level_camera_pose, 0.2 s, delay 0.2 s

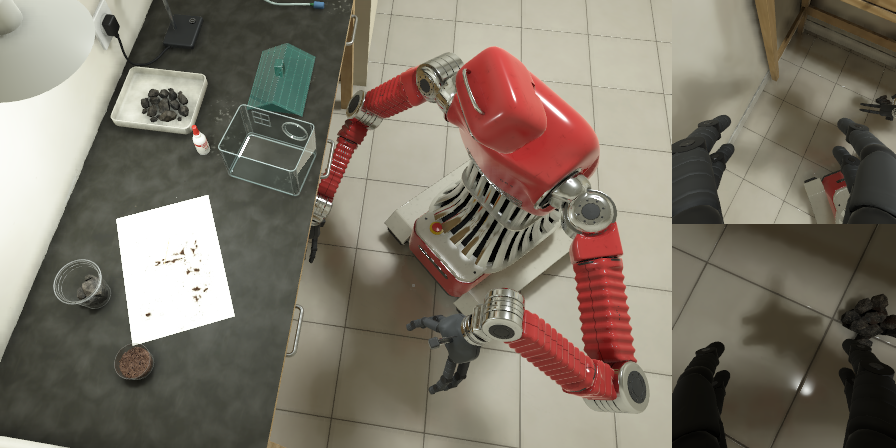R -149 1706 737, -33 93 -17, -32 6 95, 126, tips 19 -75 147, 18 74 147, -18 74 146, -18 -74 146. L 182 1120 222, -44 89 -13, -28 0 96, 120, tips 18 68 147, 18 -68 147, -18 -68 147, -18 68 147. Camera 1808, -1 90 43, 100 1 0
R463927434467593483468506595126t500500500i500500500m500500500r500500500 L546780305456589487472500596120t500500500i500500500m500500500r500500500

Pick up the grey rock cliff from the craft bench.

R454926448462592491498508600126 L546780305456589487472500596119
